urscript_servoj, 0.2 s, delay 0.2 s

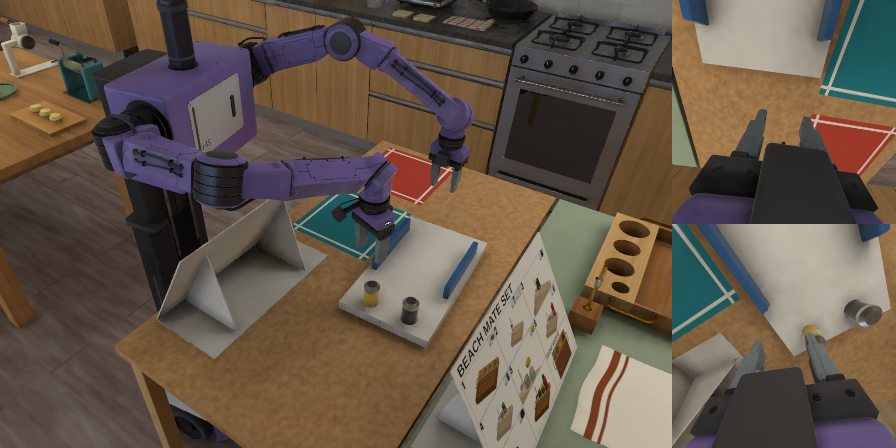R joints 96 16 71 76 -53 -89 22, 557 -45 934, 0 0 -100, 88 -48 0, 59. L joints 116 7 1 58 14 -68 -85, 639 299 936, 0 0 -100, -98 19 0, 49. Torso joints 786. Base. Camera 862 -918 1724, -33 72 -61, 91 42 0
servoj([1.6839, 0.2860, 1.2349, 1.3215, -0.9265, -1.5547, 0.3806]) # right
rq_move(94) # right
servoj([2.0182, 0.1153, 0.0169, 1.0135, 0.2409, -1.1810, -1.4883]) # left
rq_move(123) # left
set_torso([0.786])
set_base([0.000, 0.000, 0.0000])

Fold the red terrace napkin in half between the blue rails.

servoj([1.6611, 0.0112, 1.1913, 1.2536, -0.9342, -1.4735, 0.7490]) # right
rq_move(105) # right
servoj([1.9563, 0.1248, 0.1037, 0.9970, 0.1373, -1.1353, -1.8410]) # left
rq_move(112) # left
set_base([0.000, 0.000, -0.0001])
